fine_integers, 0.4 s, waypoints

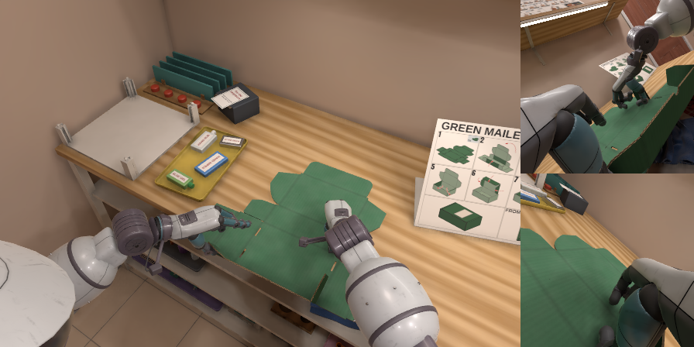R 823 -71 806, 18 8 -98, 88 43 19, 23, tips 24 28 132, 25 88 135, 8 54 93. L 633 136 867, 46 -29 -84, -71 45 -54, 67, tips 22 3 153, 22 -114 157, 8 -54 93. Base. Camera 156 -316 1770, 56 40 -72, 55 -84 -4
82334,-7131,80625,15986,25676,2492,2321,2393,2773,13216,2497,8821,13484,843,5447,9299,63283,13650,86651,-13307,24353,-7164,6667,2172,280,15295,2178,-11408,15689,841,-5444,9299,0,0,0

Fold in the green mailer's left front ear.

82344,-7159,79648,15972,25621,2609,2567,2596,2538,13265,2482,8832,13488,843,5444,9232,66988,7923,88905,-11190,25955,-7452,3498,2180,-2210,15374,2232,-10015,15807,842,-5399,8827,3,2,-1
